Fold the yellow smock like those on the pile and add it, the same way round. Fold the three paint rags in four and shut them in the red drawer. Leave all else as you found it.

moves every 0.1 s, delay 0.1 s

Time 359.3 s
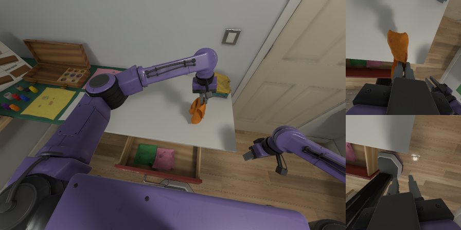C557 R591655289486599498597514517028e634573219 L539620346517598497597482483009e450573319 E509557

hold
hold
hold
hold
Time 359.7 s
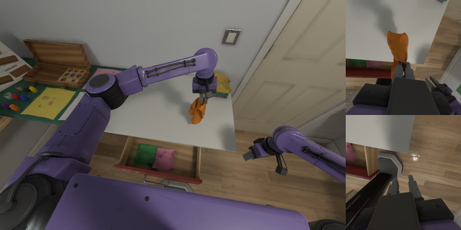C557 R591655289486599498597514517028e634573219 L539620346517598497597482483009e450573319 E509557

hold
hold
hold
hold
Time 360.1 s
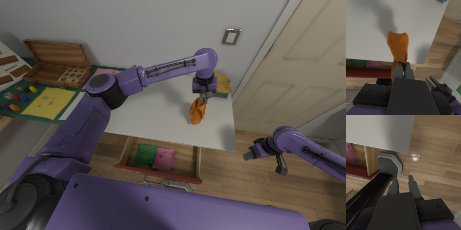C557 R591655289486599498597514517028e634573219 L539620346517598497597482483009e450573319 E509557

hold
hold
hold
hold
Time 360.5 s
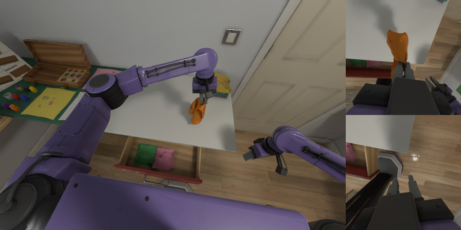C557 R591655289486599498597514517028e634573219 L539620346517598497597482483009e450573319 E509557

L492500490500500502500
L484501480501500504500
L478502474501500505500
L476506474500500506500e480497501
L476516478500500507500e485502501
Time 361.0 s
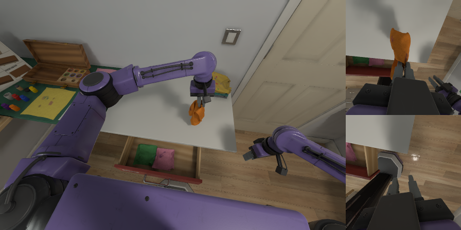C557 R591655289486599498597514517028e634573219 L534621340514599498598486483009e445571319 E509557

L477528484500500507500e487509500
L481535499501500507500e494512500
L485535515501500506500e498515499
L488534531501500505500e506516499
